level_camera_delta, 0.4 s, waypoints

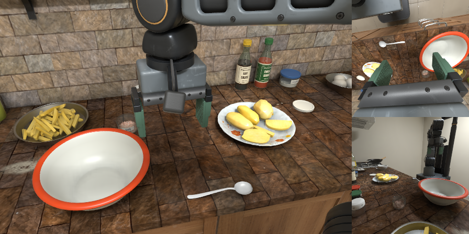R -9 249 354, 0 100 -1, -97 0 -24, 94. Camera 526, -1 57 82, 100 1 0

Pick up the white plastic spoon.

R527532526494452497473
